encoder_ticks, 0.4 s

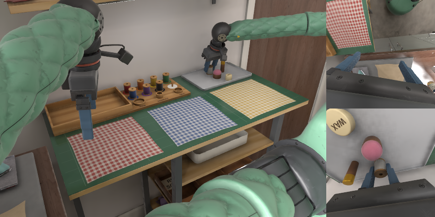R joints 108 47 -106 103 -96 73 -122, 853 -237 32, 34 0 -94, 2 100 1, 31. L joints 36 120 -6 135 126 -95 105, 378 470 253, 3 7 -100, -94 34 0, 110. Torso joints 514. Base. Camera -142 564 574, 75 -40 -52, -49 -87 -4
3275,2585,837,3216,958,2874,657,31,2459,3418,1974,3582,3480,966,3237,110,514,0,0,2048

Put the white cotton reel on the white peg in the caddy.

3291,2583,829,3215,970,2875,655,28,2460,3418,1975,3581,3480,965,3237,110,513,0,0,2048
